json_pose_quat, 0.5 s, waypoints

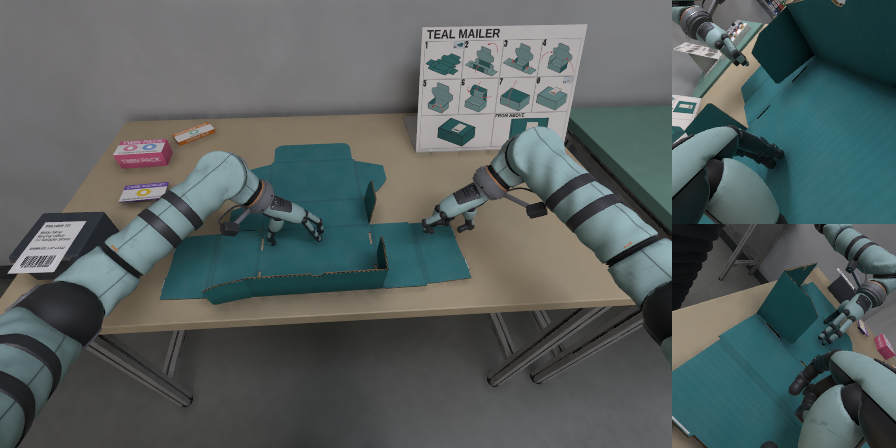R 535 -218 43, 0 1 -100, -8 100 1, 30, tips 12 11 90, 13 70 91, 5 36 62. L 544 85 13, 1 -2 -100, -14 99 -2, 81, tips 14 6 103, 18 -89 104, 3 -90 105. Base. Head 0 42. Camera 133 1 527, 66 0 -75, 0 -100 0
{"right": {"position": [0.535, -0.218, 0.043], "rotation": [0.000, -0.041, 0.999, 0.004], "gripper": 0.030, "thumb": [0.012, 0.011, 0.090], "index": [0.013, 0.070, 0.091], "middle": [0.005, 0.036, 0.062]}, "left": {"position": [0.544, 0.085, 0.013], "rotation": [0.004, -0.069, 0.998, -0.011], "gripper": 0.081, "thumb": [0.014, 0.006, 0.103], "index": [0.018, -0.089, 0.104], "middle": [0.003, -0.090, 0.105]}, "base": [0.000, 0.000, 0.000], "head": [-0.001, 0.734]}

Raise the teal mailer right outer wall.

{"right": {"position": [0.537, -0.227, 0.004], "rotation": [-0.003, -0.041, 0.994, 0.103], "gripper": 0.031, "thumb": [0.013, 0.010, 0.090], "index": [0.013, 0.069, 0.091], "middle": [0.005, 0.037, 0.062]}, "left": {"position": [0.544, 0.085, 0.003], "rotation": [-0.001, -0.070, 0.998, -0.001], "gripper": 0.080, "thumb": [0.015, 0.006, 0.103], "middle": [0.003, -0.091, 0.106]}}
